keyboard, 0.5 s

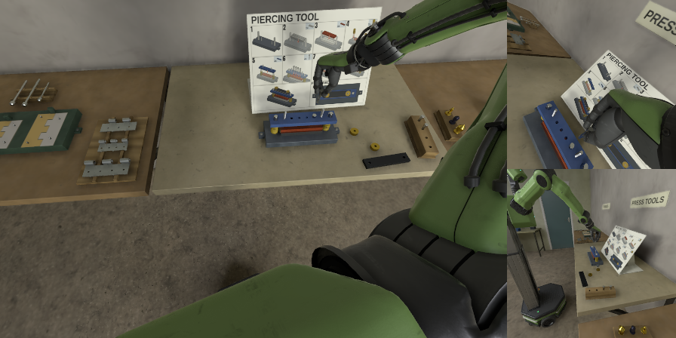R 199 469 546, -4 100 -1, -51 -1 86, 5, tips 15 36 125, 24 55 126, 6 57 126, -10 41 62. Base. Camera 666, 0 86 51, 100 0 0

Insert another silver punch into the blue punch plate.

> a19 f20 s2 e5 l2 x5 thumb -1 0 0 ring 0 1 -1
